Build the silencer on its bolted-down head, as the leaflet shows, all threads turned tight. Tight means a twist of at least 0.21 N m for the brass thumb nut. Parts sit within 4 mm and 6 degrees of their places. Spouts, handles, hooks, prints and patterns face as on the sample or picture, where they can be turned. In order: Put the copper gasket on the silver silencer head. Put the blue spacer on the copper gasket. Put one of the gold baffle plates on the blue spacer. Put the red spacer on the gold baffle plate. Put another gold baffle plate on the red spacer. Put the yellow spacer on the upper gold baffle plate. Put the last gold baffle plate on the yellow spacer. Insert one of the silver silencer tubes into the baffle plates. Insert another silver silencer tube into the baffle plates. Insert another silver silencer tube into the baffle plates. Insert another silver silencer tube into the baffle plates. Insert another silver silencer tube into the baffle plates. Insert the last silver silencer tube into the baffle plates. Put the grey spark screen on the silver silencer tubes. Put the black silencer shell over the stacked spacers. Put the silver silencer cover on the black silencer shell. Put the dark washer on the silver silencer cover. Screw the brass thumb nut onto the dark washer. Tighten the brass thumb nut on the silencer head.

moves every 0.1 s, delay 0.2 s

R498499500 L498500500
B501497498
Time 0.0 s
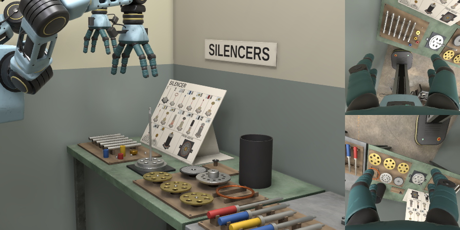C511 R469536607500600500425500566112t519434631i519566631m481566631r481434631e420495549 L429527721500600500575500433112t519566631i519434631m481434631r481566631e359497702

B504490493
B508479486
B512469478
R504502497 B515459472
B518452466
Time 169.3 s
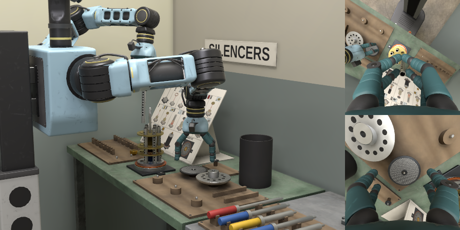C511 R516609643500600500402500517099t519442631i519558631m481558631r481442631e518530570 L471551670490598483414500551000t519505631i519491631m481487631r481514631e407499712

L497502497
L497502496
L497502495
L497502495
L497502496
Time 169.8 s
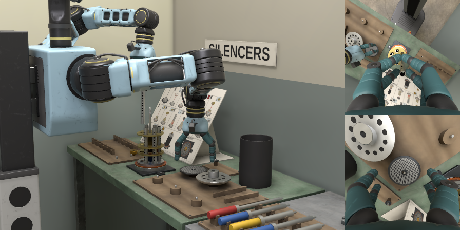C511 R516609643500600500402500517099t519442631i519558631m481558631r481442631e518530570 L470552669490598484414500551000t519505631i519491631m481487631r481514631e407499713

L497501497
L498501498
hold
hold
hold
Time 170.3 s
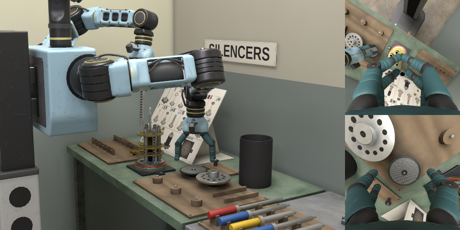C511 R516609643500600500402500517099t519442631i519558631m481558631r481442631e518530570 L469553668490598483414500550000t519505631i519491631m481487631r481514631e407499713

hold
L499504499
L499509498e501500500
L499514498
L499514498
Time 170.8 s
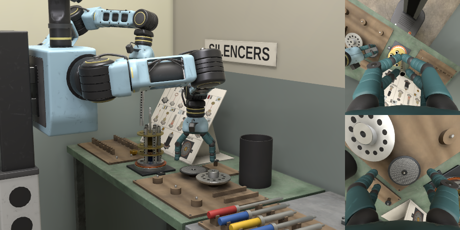C511 R516609643500600500402500517099t519442631i519558631m481558631r481442631e518530570 L469554668490598484414500551000t519505631i519491631m481487631r481514631e407500713

L499513499
L499510499
L500506500
L500503500
L500501501
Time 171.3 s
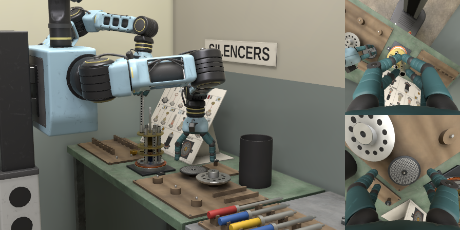C511 R516609643500600500402500517099t519442631i519558631m481558631r481442631e518530570 L469560668490598483414500551000t519505631i519491631m481487631r481514631e408501713

L500501501
L499503500
L499505498
L498508497
L498510497
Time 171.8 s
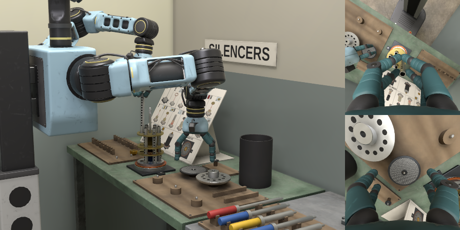C511 R516609643500600500402500517099t519442631i519558631m481558631r481442631e518530570 L469561668490598483414500550000t519505631i519491631m481487631r481514631e408501714

L498509497
L498507498
hold
hold
hold
